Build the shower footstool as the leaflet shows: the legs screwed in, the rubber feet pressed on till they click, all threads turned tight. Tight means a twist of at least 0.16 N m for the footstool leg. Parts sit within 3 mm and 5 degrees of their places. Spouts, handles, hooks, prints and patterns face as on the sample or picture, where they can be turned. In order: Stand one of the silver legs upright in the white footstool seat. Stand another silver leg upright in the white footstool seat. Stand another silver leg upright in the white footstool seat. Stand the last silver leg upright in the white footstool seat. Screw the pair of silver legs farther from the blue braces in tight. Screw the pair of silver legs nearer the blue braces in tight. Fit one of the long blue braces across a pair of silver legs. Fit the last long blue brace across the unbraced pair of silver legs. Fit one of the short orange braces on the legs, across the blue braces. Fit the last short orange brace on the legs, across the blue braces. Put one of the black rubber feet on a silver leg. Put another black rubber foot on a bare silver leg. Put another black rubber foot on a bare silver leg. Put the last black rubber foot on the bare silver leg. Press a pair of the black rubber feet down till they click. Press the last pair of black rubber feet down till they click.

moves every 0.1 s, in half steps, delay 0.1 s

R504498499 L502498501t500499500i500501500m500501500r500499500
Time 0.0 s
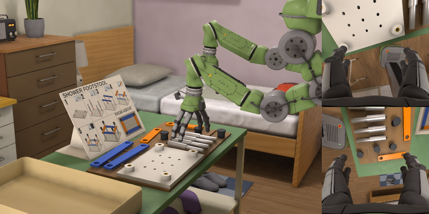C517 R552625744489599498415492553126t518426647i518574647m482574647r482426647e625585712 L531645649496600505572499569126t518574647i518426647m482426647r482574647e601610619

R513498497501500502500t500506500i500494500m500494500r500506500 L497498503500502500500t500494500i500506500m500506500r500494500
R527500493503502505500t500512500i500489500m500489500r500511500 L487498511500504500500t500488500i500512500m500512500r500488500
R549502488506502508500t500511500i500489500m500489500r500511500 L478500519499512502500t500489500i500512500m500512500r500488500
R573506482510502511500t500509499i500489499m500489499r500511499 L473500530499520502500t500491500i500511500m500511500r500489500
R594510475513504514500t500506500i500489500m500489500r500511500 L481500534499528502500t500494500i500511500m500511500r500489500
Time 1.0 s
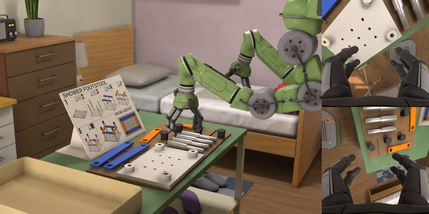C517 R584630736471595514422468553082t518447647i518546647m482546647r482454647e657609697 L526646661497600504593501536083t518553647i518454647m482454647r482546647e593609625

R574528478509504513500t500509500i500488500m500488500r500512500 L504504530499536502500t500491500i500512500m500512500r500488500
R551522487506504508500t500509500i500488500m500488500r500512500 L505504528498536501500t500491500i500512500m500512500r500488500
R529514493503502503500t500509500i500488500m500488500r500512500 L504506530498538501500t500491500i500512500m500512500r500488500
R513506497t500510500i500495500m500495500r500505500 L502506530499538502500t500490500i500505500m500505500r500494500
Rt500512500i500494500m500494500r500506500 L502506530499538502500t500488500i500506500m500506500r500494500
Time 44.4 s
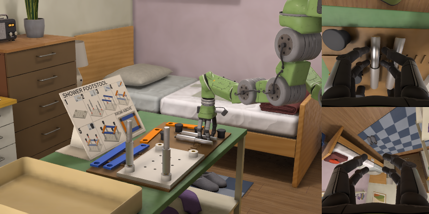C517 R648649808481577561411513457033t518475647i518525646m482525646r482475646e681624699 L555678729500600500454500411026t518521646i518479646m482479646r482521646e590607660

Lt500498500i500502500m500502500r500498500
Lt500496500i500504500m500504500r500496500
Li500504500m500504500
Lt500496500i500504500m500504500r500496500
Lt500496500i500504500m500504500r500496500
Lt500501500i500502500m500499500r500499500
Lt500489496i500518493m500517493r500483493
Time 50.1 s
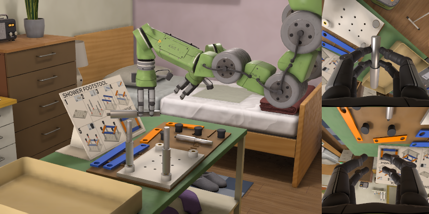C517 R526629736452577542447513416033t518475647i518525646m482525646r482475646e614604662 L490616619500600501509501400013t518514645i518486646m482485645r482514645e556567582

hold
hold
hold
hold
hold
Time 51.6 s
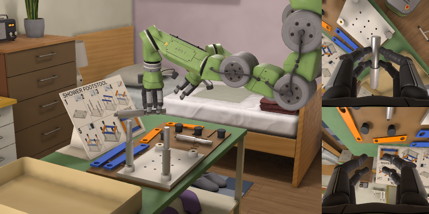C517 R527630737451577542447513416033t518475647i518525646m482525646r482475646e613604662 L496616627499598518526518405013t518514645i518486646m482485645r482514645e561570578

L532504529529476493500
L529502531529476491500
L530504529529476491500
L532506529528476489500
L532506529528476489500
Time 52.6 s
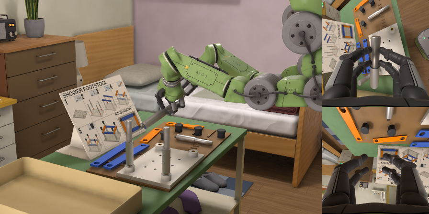C517 R527630737451577542447513416033t518475647i518525646m482525646r482475646e613604662 L512619646499577564568548444013t518514645i518486646m482485645r482514645e578584568

L530512529529482483500
L530514529530482481500
L530514529528484481500
L530516529528484481500
L530516529528486479500
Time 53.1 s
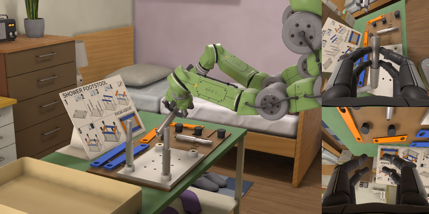C517 R527630737451577542447513416033t518475647i518525646m482525646r482475646e613604662 L519622654498558581584545469013t518514645i518486646m482485645r482514645e585590564

L530518527528488479500
L528518528529488477500
L528518528529488477500
L530520529529490477500
L530520529529492477500
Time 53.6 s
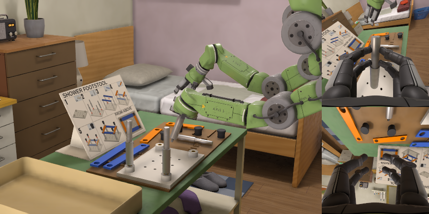C517 R527630737451577542447513416033t518475647i518525646m482525646r482475646e613604662 L526627662498538592594533488013t518514645i518486646m482485645r482514645e591596561

L530520529529494477500
L528520528529494475500
L528524528529496475500
L526528526527498478500
L525530523524498480500
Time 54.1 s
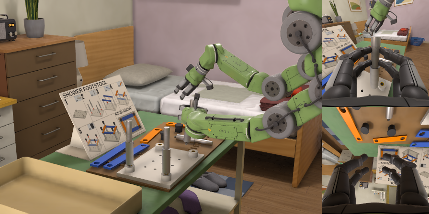C517 R527630737451577542447513416033t518475647i518525646m482525646r482475646e613604662 L534633671498511599599510500013t518514645i518486646m482485645r482514645e592603562

L517526515516498486500
L511520507508500492500
L506510502
L502502499502500499500
hold
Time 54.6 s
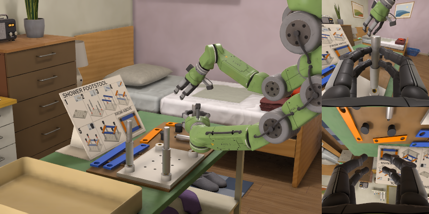C517 R527630737451577542447513416033t518475647i518525646m482525646r482475646e613604662 L536638675498500600600500502013t518514645i518486646m482485645r482514645e590608564

hold
hold
hold
L502500499
L503504497
L503508495
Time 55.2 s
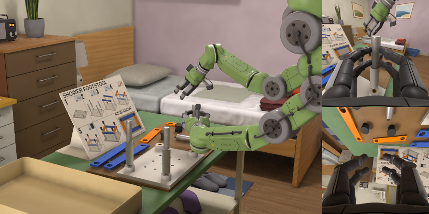C517 R527630737451577542447513416033t518475647i518525646m482525646r482475646e613604662 L536638675498500600600500502013t518514645i518486646m482485645r482514645e590608564

L502512494498502499500
L501514496
L501514496501500498500
L503514497
L502510499
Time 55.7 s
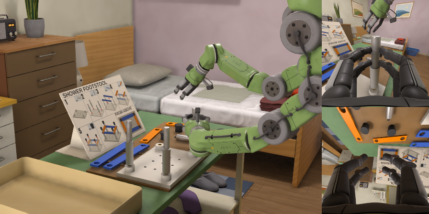C517 R527630737451577542447513416033t518475647i518525646m482525646r482475646e613604662 L537642674499500600600499501013t518514645i518486646m482485645r482514645e590609564

L502506499
L502504499
hold
Lt500472484i500542470m500542472
hold
hold
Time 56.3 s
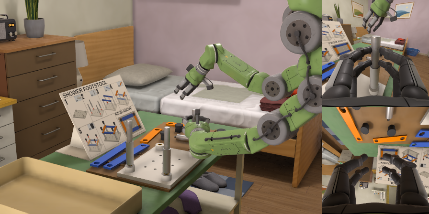C517 R527630737451577542447513416033t518475647i518525646m482525646r482475646e613604662 L536643674499500600600499501013t519514645i518486646m482485645r482514645e589609565

Lt500485493i500524488m500524489r500476488
Lt500499500i500500501m500501500r500499500
L502504499t500501500i500499500m500499500r500501500
Lt500501500i500499500m500499500r500501500
Lt500501499i500499499m500499499r500501499
Lt500502500i500498500m500498500r500502500
Lt500507500i500493500m500494500r500507500
Lt500507501i500492501m500492501r500507501
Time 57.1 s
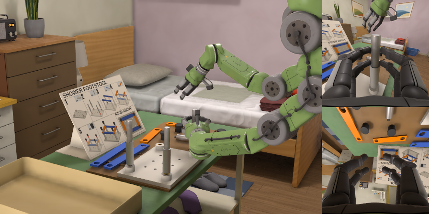C517 R527630737451577542447513416033t518475647i518525646m482525646r482475646e613604662 L537644674499500600600499501020t519518645i518482646m482482646r482518646e589610565

Lt500505501i500495501m500495501
Li500498500
R503502497499500498500 L502496492
R504512493495500495500 L502496484
R507526489490500489500 L501492467498500501500
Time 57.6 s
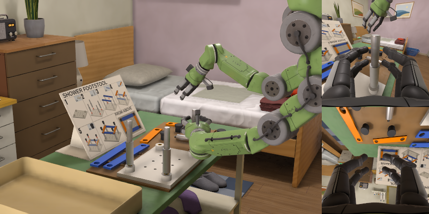C517 R527630737452578541447513416033t518475647i518525646m482525646r482475646e613603662 L537643673499500600600499501032t519524646i518476646m482476647r482524646e589610565

R512540485486498482500 L495482449495498503500
R515550481481498476500 L491474440489496503500
R518556480480498474500 L485466440480494505500
R518560480478498473500 L478458444473492507500
R515562481478498473500 L474456452469490508500
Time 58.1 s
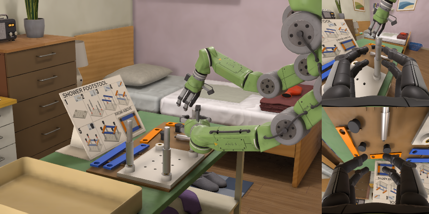C517 R530642733466589530450510414033t518475647i518525646m482525646r482475646e609602665 L535639661496510599600502504032t519524646i518476646m482476647r482524646e597606557

R515560481478500473500 L473456455466488510500
R515562481478500473500 L470456457466488510500
R515560481478498475500 L470456457466488510500
R513558483480498476500 L471456455466486510500
R512548487483498479500 L471458455468486512500
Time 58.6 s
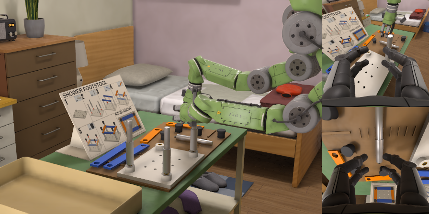C517 R535659728488599510453503412033t518475647i518525646m482525646r482475646e601600672 L526628649484538591598513512032t519524646i518476646m482476647r482524646e603596553

R509532490489498487500 L471462455468488512500
R506516493493500494500 L471464455468488510500
R505506497 L469464452466486510500
R502500499 L469466452466486512500
L469468452467486514500
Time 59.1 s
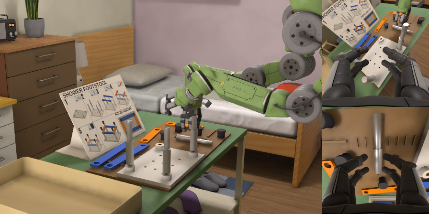C517 R537668726500600500454500411033t518475647i518525646m482525646r482475646e596598676 L516618635467562571594529518032t519524646i518476646m482476647r482524646e604588553

L469470452468486512500
L467472452468486512500
L467472454468486512500
L471476455470488513500
L475480460474490512500
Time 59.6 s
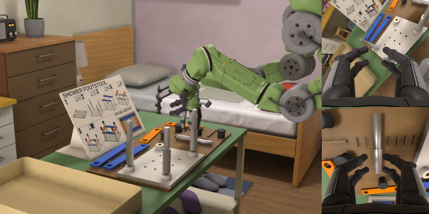C517 R537668726499600500454500411033t518475647i518525646m482525646r482475646e596598676 L507611622452575546587545519032t519524646i518476646m482476647r482524646e600588555

L483486471481492507500
L492490483491494504500
hold
hold
hold
R499506496
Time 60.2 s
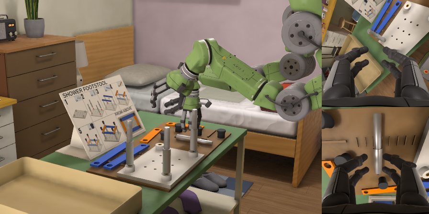C517 R537668726499600500454500411033t518475647i518525646m482525646r482475646e596598676 L503608616446577535584551518032t519524646i518476646m482476647r482524646e598588556

R496514493501498498500
R494526492
R493532494
R497536495
R499532496500498500500
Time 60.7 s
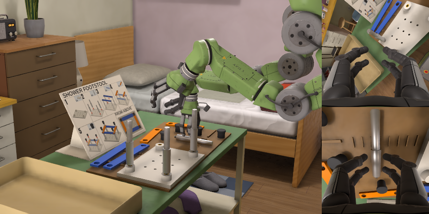C517 R536673725501600500455500411033t518475647i518525646m482525646r482475646e595599676 L503608616446577535584551518032t519524646i518476646m482476647r482524646e598588556

R501524498 L502498499499500502500
R502514499
hold
hold
R501498498
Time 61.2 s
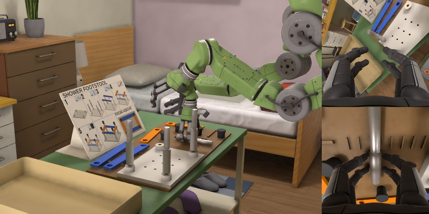C517 R535679724501600500455500410033t518475647i518525646m482525646r482475646e594601677 L503608617446576534584552518032t519524646i518476646m482476647r482524646e598588556

hold
Rt500503500i500498500m500498500r500502500
Rt500505500i500496500m500496500r500505500
Rt500505500i500496500m500496500
Rt500505500i500496500m500496500r500504500
Rt500501500i500495500m500495500r500505500
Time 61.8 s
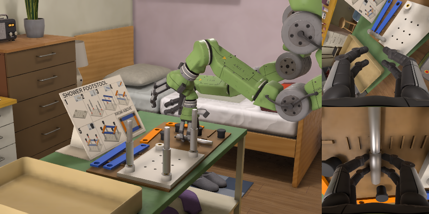C517 R535679724501600500455500410026t518479647i518522646m482522646r482479647e594601677 L503608617446576535584552518032t519524646i518476646m482476647r482524646e598588556

Rt500506497i500491497m500491497r500509497
Rt500519492i500473488m500473488r500527488
Rt500531484i500459476m500459476r500541475
Rt500533482i500456472m500456472r500545471
R502488499r500544472
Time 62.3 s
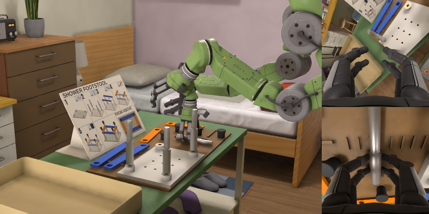C517 R535679724501600500455500410021t518482646i518519646m482519646r482482646e594601677 L503608617446576535584552518032t519524646i518476646m482476647r482524646e598588556

R501476498
R499458496503496503500i500456472r500543473
R498442493505490503500
R495440488509482505500
R491444485515474506500
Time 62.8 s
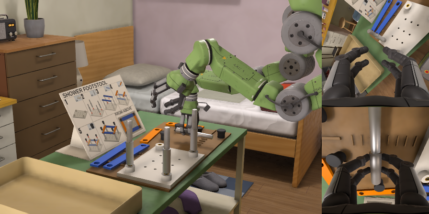C517 R535669724498600503460502408021t518482646i518520646m482519646r482482645e596600675 L503608617446576534584552518032t519524646i518476646m482476647r482524646e598588556

R490454483517470507500
R488460482519468507500
R488466484519468505500
R490466485520468503500
R490466485520468503500
